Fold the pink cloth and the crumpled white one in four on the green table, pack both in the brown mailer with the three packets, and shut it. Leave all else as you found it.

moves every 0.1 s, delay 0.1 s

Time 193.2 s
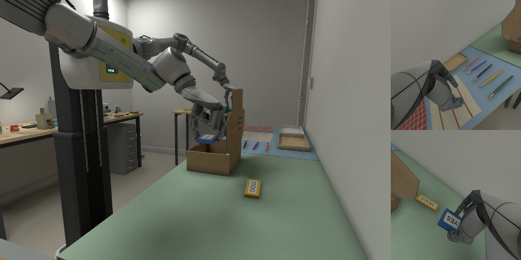C511 R508536417500600500594500466029t513519634i516580635m507549568r489546561e418461368 L555532629493599488414500550016t515472634i516426635m507453580r489457571e469430650

B469539500
B473533500
B478526500
B484519500
B491512500
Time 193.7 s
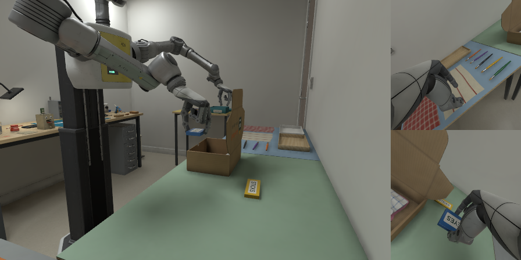C511 R501536438500600499594500466029t513519634i516580635m507549568r489546561e410461392 L548532651493599488414500550016t515472634i516426635m507453580r489457571e460430674

hold
hold
hold
hold
hold
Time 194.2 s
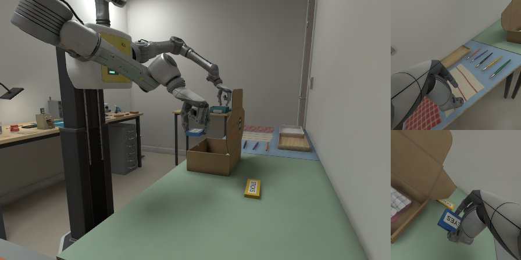C511 R500537441500600500594500466029t513519634i516580635m507549568r489546561e409461396 L547531653493599488414500551016t515472634i516426635m507453580r489457571e459430678

hold
hold
hold
hold
hold
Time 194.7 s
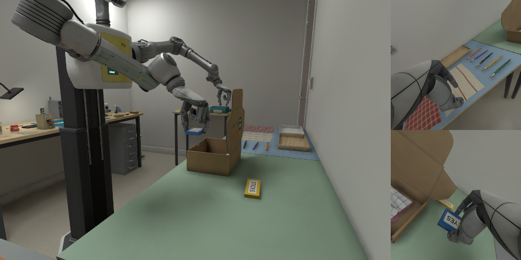C511 R500537441500600500594500466029t513519634i516580635m507549568r489546561e409461396 L547531654493599488414500550016t515472634i516426635m507453580r489457571e459430678

R505504520 L496499478
R511508541 L493499455
R514511548e541519522 L493499446
R514511548 L493499446
R513510546 L492498447
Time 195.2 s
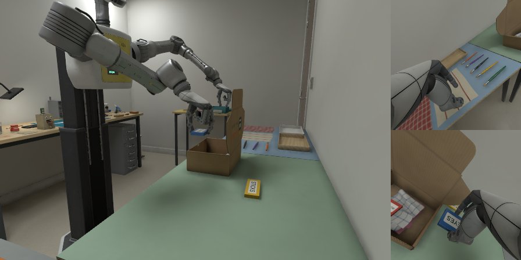C511 R505541458500600500594500466029t513519634i516580635m507549568r489546561e420466401 L545532636493599488414499550016t515472634i516426635m507453580r489457571e460429677

R511509545 L491498448
R511510544e533516529 L491498448
R512513543e532516532 L491499447
R511521535e525521530 L492499446
R508529524e515524524 L493499447
